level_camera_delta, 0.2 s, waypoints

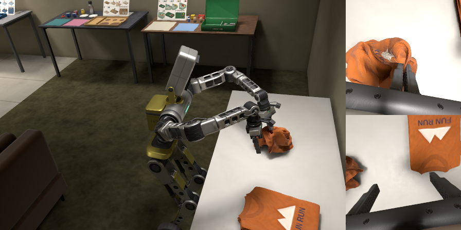R 346 1019 1163, 24 97 -8, -30 0 -95, 110. L 493 1152 1451, 29 90 -33, -73 -2 -68, 5. Base. Camera 2133, -5 57 82, 100 9 0

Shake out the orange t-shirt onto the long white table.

R500500500 L496453507494495493495 B500500500
